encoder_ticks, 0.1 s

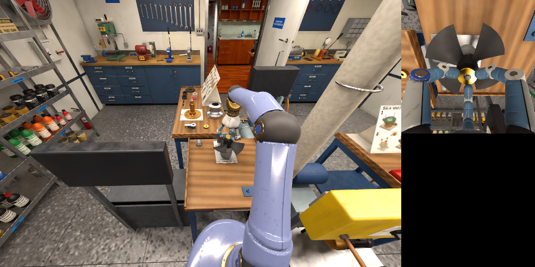R joints 12 33 16 75 -9 74 -148, 587 -21 165, -1 -1 -100, -88 47 1, 30, tips 0 -25 133, 20 11 133, -19 11 133. Torso joints 530. Base. Camera 25 149 682, 75 -2 -66, -3 -100 0
2187,2424,2231,2896,1941,2895,367,30,0,-25,133,20,11,133,-19,11,133,530,0,0,2048

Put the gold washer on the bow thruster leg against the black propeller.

2187,2428,2230,2907,1940,2880,369,15,0,-20,131,14,7,129,-14,6,129,530,0,0,2048
